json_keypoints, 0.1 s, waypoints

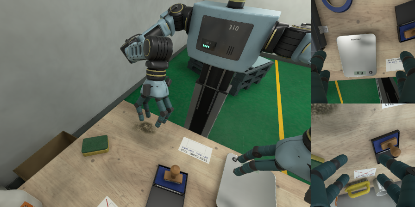R 528 -43 1078, 32 20 -93, -3 98 20, 48, tips 19 -32 131, 19 32 131, -19 32 131, -19 -32 131. L 557 291 1129, 0 0 -100, 0 -100 0, 112, tips 19 66 131, 19 -66 131, -19 -66 131, -19 66 131. Camera 810 148 1450, -63 -41 -67, -58 81 5
{"right": {"points": [489.7, -66.4, 1189.6, 528.7, -76.0, 1071.6, 526.6, -9.5, 1085.0], "thumb": [18.6, -32.1, 131.3], "index": [18.6, 32.0, 130.8], "middle": [-18.6, 32.0, 130.8], "ring": [-18.6, -32.0, 130.8]}, "left": {"points": [557.1, 290.7, 1249.0, 556.9, 225.0, 1129.0, 556.9, 356.7, 1129.1], "thumb": [18.6, 66.1, 131.0], "index": [18.6, -66.1, 131.0], "middle": [-18.6, -66.1, 131.0], "ring": [-18.6, 66.2, 131.0]}}

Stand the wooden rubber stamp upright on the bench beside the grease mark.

{"right": {"points": [524.4, 2.7, 1169.7, 556.3, -11.4, 1049.9, 555.0, 56.1, 1061.1], "thumb": [18.6, -32.5, 130.6], "index": [18.6, 32.3, 130.9], "middle": [-18.6, 32.3, 130.9], "ring": [-18.6, -32.4, 130.8]}, "left": {"points": [557.3, 290.2, 1249.6, 557.1, 224.4, 1129.6, 557.2, 356.1, 1129.7]}}
